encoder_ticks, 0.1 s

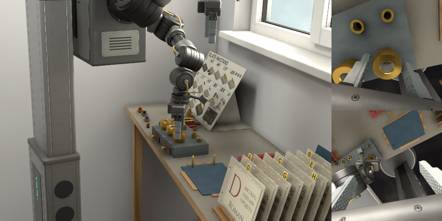R joints 143 15 -125 132 -43 27 -132, 381 -135 457, 0 0 -100, -45 -89 0, 110. L joints 70 -2 -112 95 -71 -22 -32, 361 5 76, 0 0 -100, -64 -77 0, 57. Torso joints 896. Base. Camera -502 -1456 701, 46 84 -30, 88 -47 3
3680,2223,621,3545,1554,2361,551,110,2840,2025,774,3134,1244,1794,1681,57,896,0,0,2048

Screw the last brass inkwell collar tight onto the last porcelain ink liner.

3679,2223,620,3546,1554,2360,551,110,2837,2026,776,3135,1241,1791,2017,57,896,0,0,2048
